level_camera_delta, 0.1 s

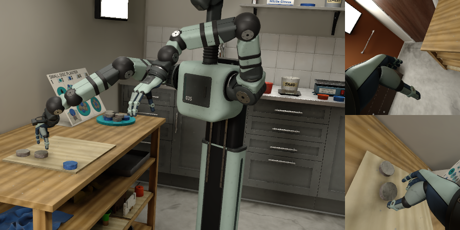R -493 488 1441, 0 100 1, -68 -1 73, 44, tips 13 0 105, 12 78 105, 5 36 62, -8 34 56. L -83 271 1188, 0 100 0, 68 0 74, 81, tips 13 10 103, 18 -89 104, 3 -89 105, -11 -90 102. Base. Camera 549, 1 23 97, 100 -6 0

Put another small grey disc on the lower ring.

R498510497500500500501t500500500i500500500m500501499r500500499 L500500500500500500500 B500500500
